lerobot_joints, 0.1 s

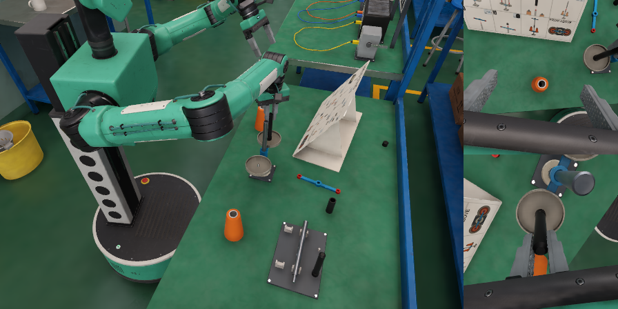R joints 109 12 -105 86 -72 82 137, 598 20 218, 1 -1 -100, -92 -38 -1, 16. L joints 90 56 -56 117 -93 95 34, 562 248 372, 47 -21 -86, -42 -91 -1, 108. Torso joints 513. Base. Camera 580 -874 921, -10 70 -71, 99 12 -2
{"right_j1.pos": 108.9, "right_j2.pos": 12.3, "right_j3.pos": -104.6, "right_j4.pos": 85.9, "right_j5.pos": -71.7, "right_j6.pos": 81.6, "right_j7.pos": 137.4, "right_grip.pos": 15, "left_j1.pos": 90.0, "left_j2.pos": 56.0, "left_j3.pos": -56.4, "left_j4.pos": 116.8, "left_j5.pos": -93.4, "left_j6.pos": 94.7, "left_j7.pos": 34.0, "left_grip.pos": 98, "t1.pos": 513.4, "forward.pos": 0.0, "left.pos": 0.0, "turn_left.pos": 0.0}

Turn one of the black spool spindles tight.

{"right_j1.pos": 108.9, "right_j2.pos": 12.3, "right_j3.pos": -104.6, "right_j4.pos": 85.7, "right_j5.pos": -71.7, "right_j6.pos": 81.7, "right_j7.pos": 137.3, "right_grip.pos": 33, "left_j1.pos": 90.0, "left_j2.pos": 56.0, "left_j3.pos": -56.5, "left_j4.pos": 116.8, "left_j5.pos": -93.4, "left_j6.pos": 94.7, "left_j7.pos": 34.0, "left_grip.pos": 98, "t1.pos": 513.4, "forward.pos": 0.0, "left.pos": 0.0, "turn_left.pos": 0.0}
